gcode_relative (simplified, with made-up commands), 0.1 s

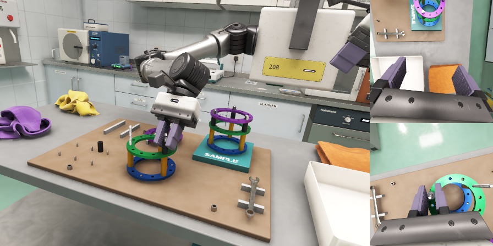R 635 -264 106, 61 -3 -79, -5 -100 0, 17. L 435 64 295, -7 -45 -89, -98 19 -2, 94. Camera 1055 -87 317, -89 -29 -34, -34 94 8

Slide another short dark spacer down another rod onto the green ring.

T1 G91 G1 X0.0 Y0.0 Z0.0 A0.0 B0.0 C0.0 S29.6
